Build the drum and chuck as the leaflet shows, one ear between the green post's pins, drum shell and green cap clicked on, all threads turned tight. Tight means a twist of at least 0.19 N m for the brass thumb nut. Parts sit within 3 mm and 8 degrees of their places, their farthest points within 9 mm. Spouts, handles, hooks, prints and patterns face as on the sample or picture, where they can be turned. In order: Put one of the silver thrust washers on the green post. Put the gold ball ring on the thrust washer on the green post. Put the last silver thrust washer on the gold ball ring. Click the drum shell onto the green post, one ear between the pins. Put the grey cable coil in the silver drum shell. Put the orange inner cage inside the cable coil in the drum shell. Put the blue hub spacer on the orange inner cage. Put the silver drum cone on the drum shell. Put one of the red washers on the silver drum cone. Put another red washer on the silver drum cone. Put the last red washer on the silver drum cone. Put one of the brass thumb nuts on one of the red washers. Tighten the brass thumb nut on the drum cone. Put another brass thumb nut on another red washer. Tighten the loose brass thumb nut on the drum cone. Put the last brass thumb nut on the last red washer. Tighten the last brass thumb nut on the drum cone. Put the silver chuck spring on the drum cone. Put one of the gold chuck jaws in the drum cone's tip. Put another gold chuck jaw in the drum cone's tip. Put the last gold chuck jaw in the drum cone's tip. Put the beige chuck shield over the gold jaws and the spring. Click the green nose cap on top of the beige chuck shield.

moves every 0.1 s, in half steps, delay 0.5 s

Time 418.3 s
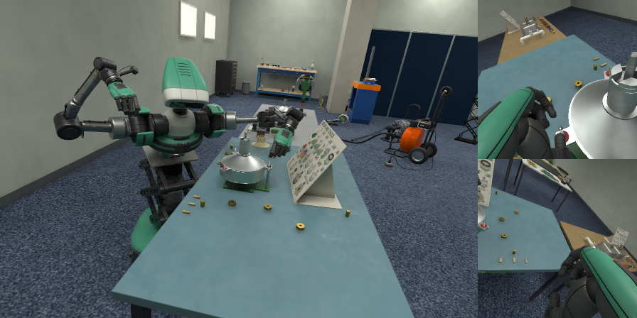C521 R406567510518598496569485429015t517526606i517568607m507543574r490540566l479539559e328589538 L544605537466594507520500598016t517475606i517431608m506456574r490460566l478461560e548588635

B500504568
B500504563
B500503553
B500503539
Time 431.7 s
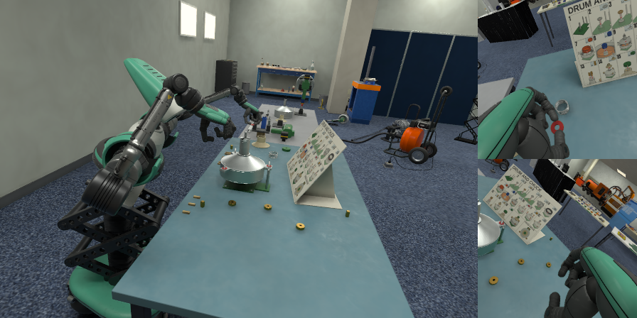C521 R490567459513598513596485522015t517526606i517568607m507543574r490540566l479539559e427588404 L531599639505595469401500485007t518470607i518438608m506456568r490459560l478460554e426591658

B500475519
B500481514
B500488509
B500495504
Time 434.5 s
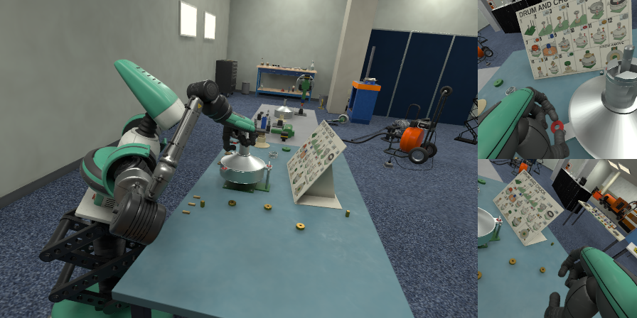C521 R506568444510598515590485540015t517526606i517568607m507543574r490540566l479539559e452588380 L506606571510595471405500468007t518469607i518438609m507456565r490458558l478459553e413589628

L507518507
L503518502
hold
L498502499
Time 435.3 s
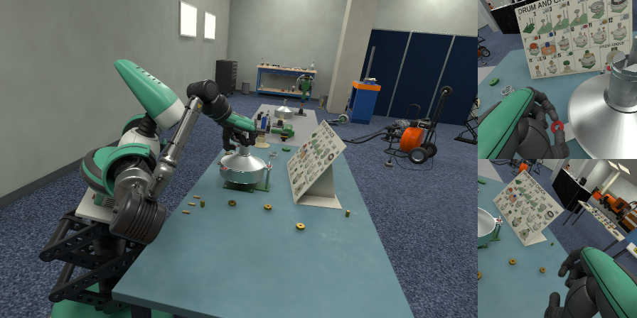C521 R506567444510598515590485540015t517526606i517568607m507543574r490540566l479539559e452588380 L508610572512594467405501469007t518469607i518438609m507456567r490459560l479460554e411591629

L500506500
L500510500
L500510500
L500508500
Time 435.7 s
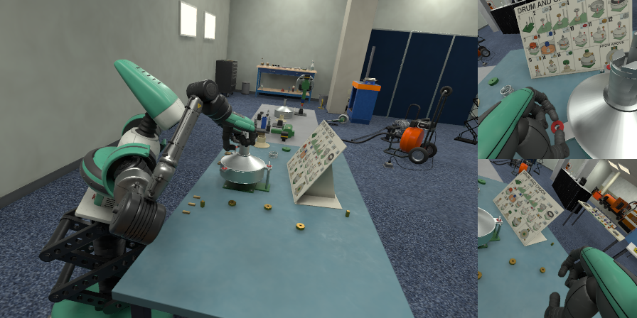C521 R506567444510598515590485540015t517526606i517568607m507543574r490540566l479539559e452588380 L508611572512594467405501469007t518469607i518438609m507456567r490459560l479460554e411591629

L498506499
hold
hold
hold
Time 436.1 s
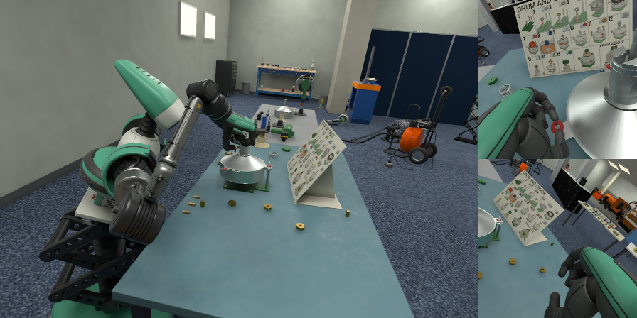C521 R506567444510598515590485540015t517526606i517568607m507543574r490540566l479539559e452588380 L508613572513593467405502469007t518469607i518438609m507456567r490459560l479460554e410591629

L500508500
L500518500i500503499m500500501l500500501
L500520500t500500499i500501500m500500501l500500501
L499516502t500501500i500499500m500500499l500500499
L499508502t500502500m500500499l500500499
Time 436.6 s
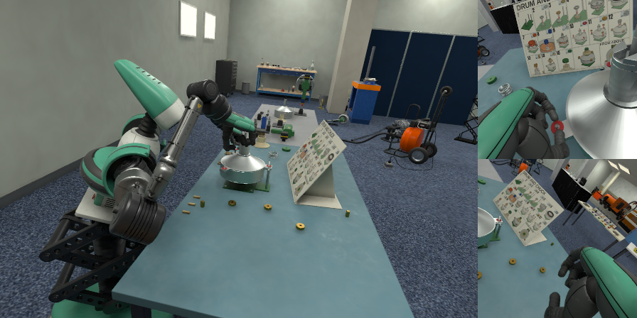C521 R506567444510598515590485540015t517526606i517568607m507543574r490540566l479539559e452588380 L508614572513593467405502469007t518469607i518438609m507456567r490459560l479460554e410592629

L500502500t500503501i500497500
Lt499505500i499494499m500500503r500500502l500500502
Lt499503500m500501505l501501504
Lm500500505
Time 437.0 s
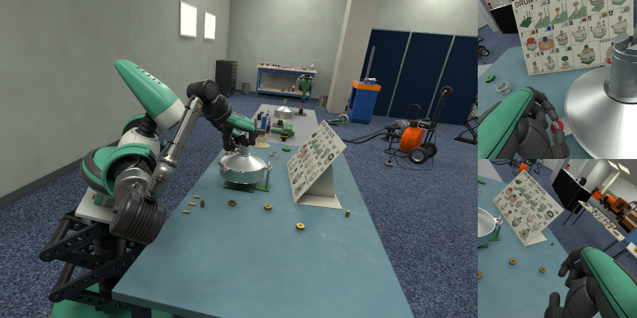C521 R506567444510598515590485540015t517526606i517568607m507543574r490540566l479539559e452588380 L508617572512593467405502469007t518469606i518438609m506456568r490459560l478460555e409592629

Lm500500504r500500502
Lr500500502l500500502
Lm500500502r500500502
Lr500500502
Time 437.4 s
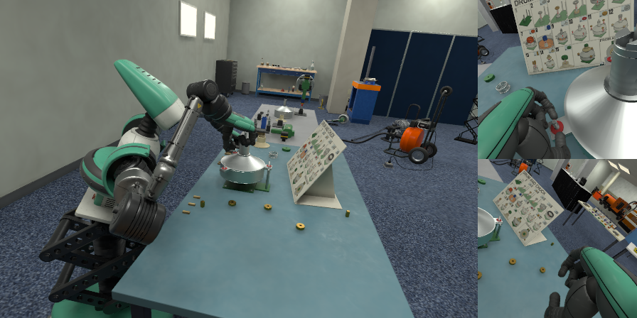C521 R506567444510598515590485540015t517526606i517568607m507543574r490540566l479539559e452588380 L508618572513593467405502469014t518474607i517434608m507456568r490459561l478460555e409593629

L498500499
L498496499r500501501
L500480500r500501501
L500460500
L500442500
L500434500
L500456500
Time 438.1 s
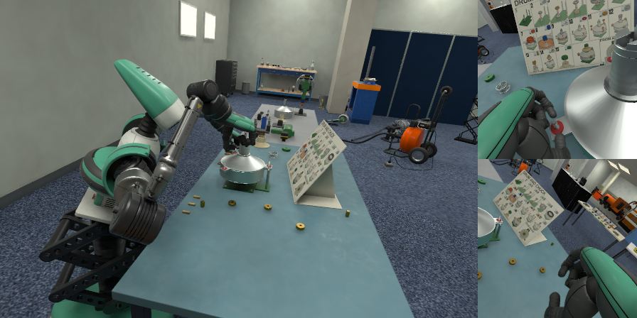C521 R506567444510598515590485540015t517526606i517568607m507543574r490540566l479539559e452588380 L508618572513593467405502469015t517474607i517432608m507456574r490459565l478461559e409593629

hold
L500498500
hold
hold
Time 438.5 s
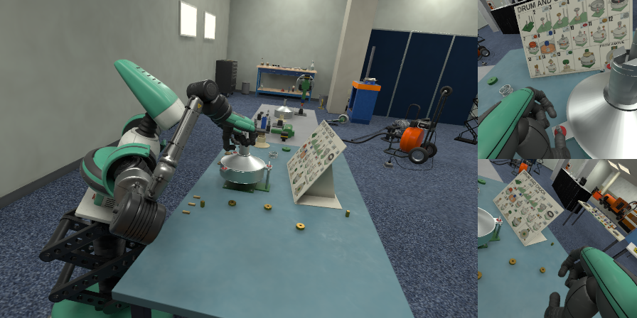C521 R506567444510598515590485540015t517526606i517568607m507543574r490540566l479539559e452588380 L508610572513593467405502469015t517474607i517432608m507456574r490460566l478461559e411591629

Lt501502504i500496506m499500504
Lt501512513i500485515m499495522
Lt500526517i504472517m498472544
Lt500531512i506469509m499448544
Lt498526504i505482502m500449527
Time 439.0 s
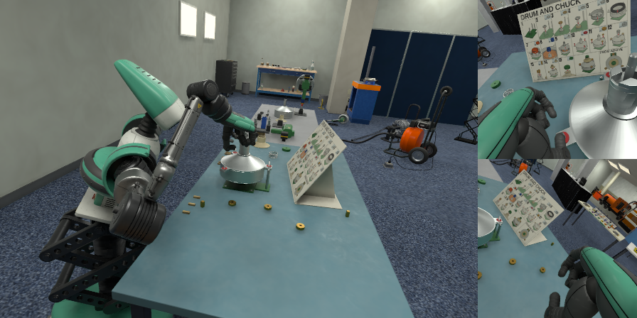C521 R506567444510598515590485540015t517526606i517568607m507543574r490540566l479539559e452588380 L508605572513593467405502469015t517474607i517432608m507456574r490460566l478461559e412590629

Lt498513500i504492499m503463508
Lt498506499i502497499m502482500
hold
hold
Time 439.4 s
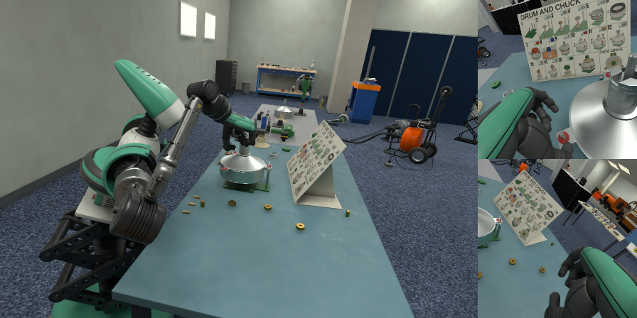C521 R506567444510598515590485540015t517526606i517568607m507543574r490540566l479539559e452588380 L508605572513593467405502469038t518486619i517415623m505451598r490460566l478461559e412590629

L499482502t500495501i500505500m500506500
L500462500t500489501i500510500m500512500
Re499500502 L499434497503502499500t500485501m500512500e516474494
L501412496503504499500t500487500i500505498m500512500e526466491
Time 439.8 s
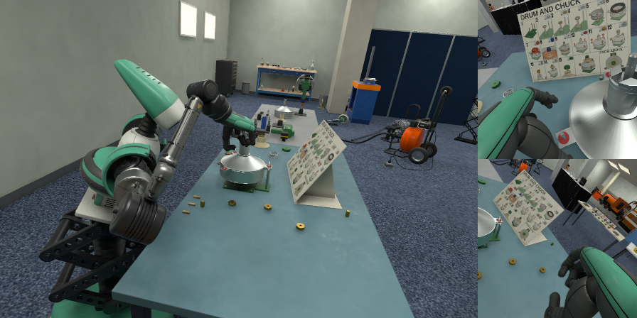C521 R506567444510598515590485540015t517526606i517568607m507543574r490540566l479539559e452588380 L508605572513593467405502469096t515512623i524396625m506395626r490460566l478461559e412590629

L504398491506508499500t499488500i500506499m500512500e539460485
L510396478507510500500t499487500i500511500m500512500e552450477
L519404457507510500500t500487500i500513500m500512500
L528420437508512498500i500512500m500510500
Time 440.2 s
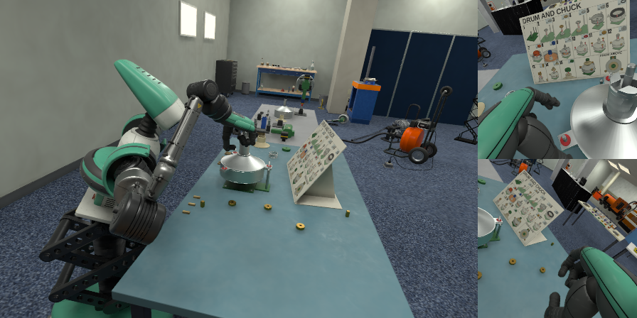C521 R506567444510598515590485540015t517526606i517568607m507543574r490540566l479539559e452588380 L508599572512594467405502469085t516504624i523406627m506402625r490460566l478461559e413589628

L537444419508512498500t500498500i500505500m500505500
L544466406508510498500t500498500i500504500m500503500
L545484400507510500500t500498500m500502500e566460441
L544492399507512500500t501488498i500506499m500506499r500500498l501500499e560462436
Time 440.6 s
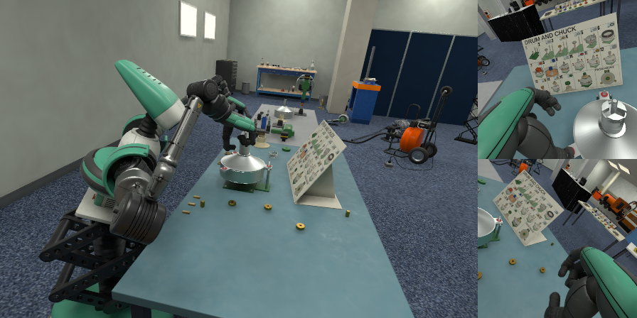C521 R506567444510598515590485540015t517526606i517568607m507543574r490540566l479539559e452588380 L509578569511595470403503475057t515488624i523416625m506417625r490460566l478461559e421580625

L544496399507512497500t500499500i500501500m500501500r500500501l501500500e557468432
L545500398507510497500m500499500r500500501e556472427
L545500398507510500500r500500501l500500501
L545500398507510500500
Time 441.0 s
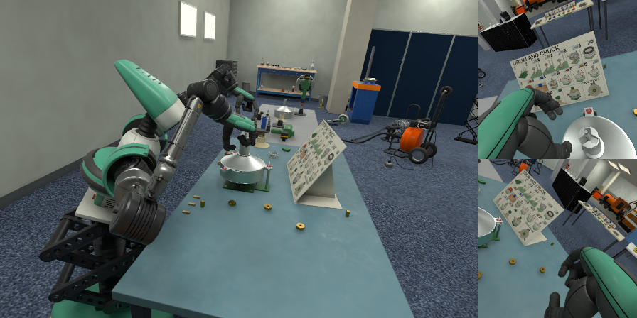C521 R506568444510598515590485540015t517526606i517568607m507543574r490540566l479539559e452588380 L517567551509597475402505483043t515482624i523424625m506425625r490460566l478461559e437569615

L545506400507510500500
L544514402507512500500
L542534408507512500500e533500419
L536554418507510500500
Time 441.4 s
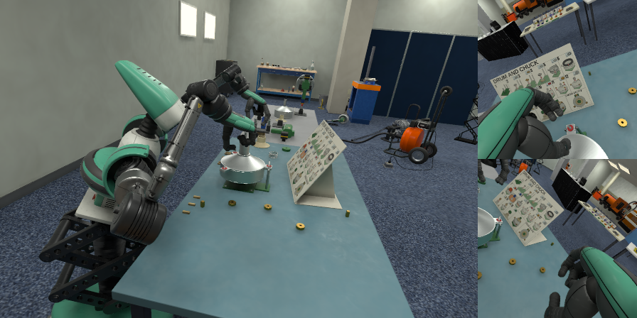C521 R506567444510598515590485540015t517526606i517568607m507543574r490540566l479539559e452588380 L527567529507598480400505492038t515479624i523426625m506426625r490460566l479461559e450562600

L527576439507510500500
L519596457507510500500
L510606478507512500500e519540508
L504608491507510500500e512534518
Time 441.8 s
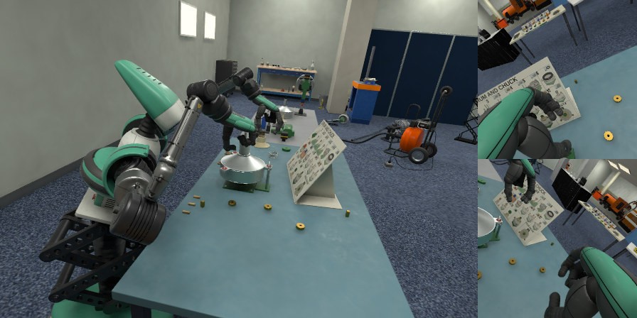C521 R506568444510598515590485540015t517526606i517568607m507543574r490540566l479539559e452588380 L535569510504599485400504500040t515481624i523426625m506426625r490460566l479461559e461559579

L501608498506510502500
L498608499506510502500
L498608499506510502500
L498604499506508502500e511538509
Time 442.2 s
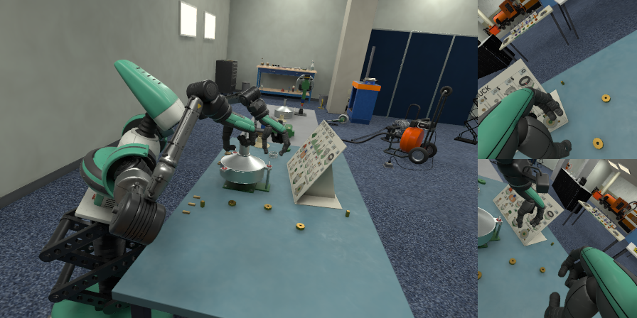C521 R506568444510598515590485540015t517526606i517568607m507543574r490540566l479539559e452588380 L541587495502600492400503509040t515481624i523426625m506426625r490460566l479461559e467563569

L498594499e509532504
L498576499502502501500e507528504
L500554500e505522503
L500534500e503510499
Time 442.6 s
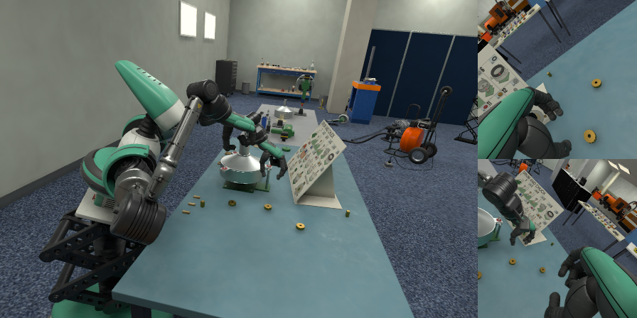C521 R506567444510598515590485540015t517526606i517568607m507543574r490540566l479539559e452588380 L541611495501600497401501517040t515481624i523426625m506426625r490460566l479461559e470572572

L497518501e502508501
Le500500500
hold
hold
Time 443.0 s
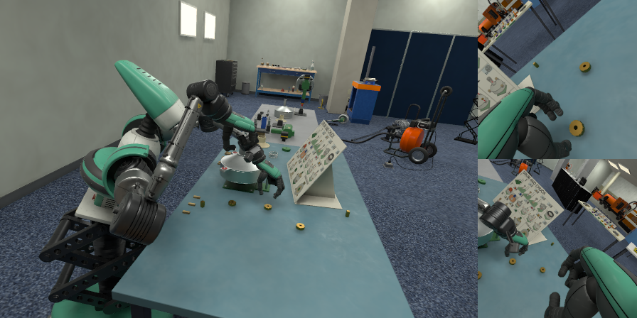C521 R506568444510598515590485540015t517526606i517568607m507543574r490540566l479539559e452588380 L541630494500600500402500520040t515481624i523426625m506426625r490460566l479461559e472580574

L504506493
L508512488
L507524486
L508532488501500498500
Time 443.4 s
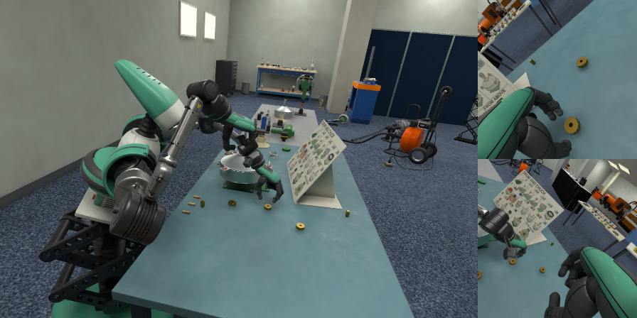C521 R506567444510598515590485540015t517526606i517568607m507543574r490540566l479539559e452588380 L541633494500600500402500520040t515481624i523426625m506426625r490460566l479461559e473581574

L504530493
L499520497t500496500i500503500m500502500
L497510501t500494500i500505500m500505500
L499504502
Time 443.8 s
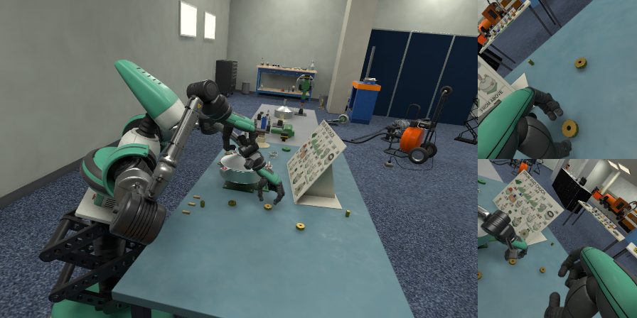C521 R506567444510598515590485540015t517526606i517568607m507543574r490540566l479539559e452588380 L542635493500600500402500520040t515481624i523426625m506426625r490460566l479461559e473582572

Lt500495500i500505500m500504500
Lt500496500i500505500m500504500
Lt500496500i500505500m500504500
Lt500499500i500502500m500504500
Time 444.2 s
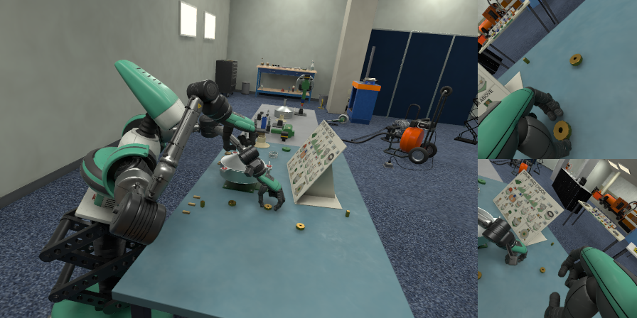C521 R506567444510598515590485540015t517526606i517568607m507543574r490540566l479539559e452588380 L543641491500600500402500520037t515479624i523427625m506427625r490460566l479461559e474585570

Lt500501500i500499500m500505500
Lt500496499i500503499m500501499
Lt501489498i500505499m500502499r500500498l500500498
Lt501487497i500506499m500502499r500500497l501500497
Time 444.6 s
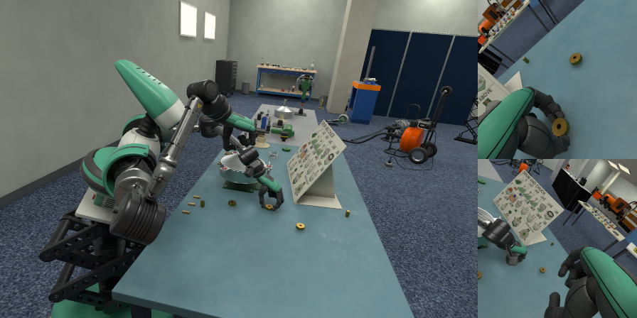C521 R506567444510598515590485540015t517526606i517568607m507543574r490540566l479539559e452588380 L543641492501600500402501520026t515474625i523433626m506432625r490460566l479461559e474585571

L500496500m500504499r500500497
L498484499i499506498m500505498r500500497l501499497
L498466499i499507498m500506498r500500497
L494440501500502500500r500500497l501499498
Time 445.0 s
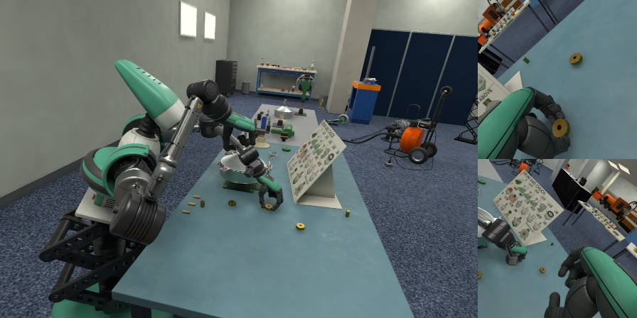C521 R506567444510598515590485540015t517526606i517568607m507543574r490540566l479539559e452588380 L543641492501600500402501520025t515475625i523434625m506435625r490460566l479461559e474585571

L489420505500504500500t501489497r500500497l500500498e489462509
L476410515500506500500t501488497l500500498
L458412527500508500500r500499497l500500498
L443420539500508500500t502486496i498507498l500499498
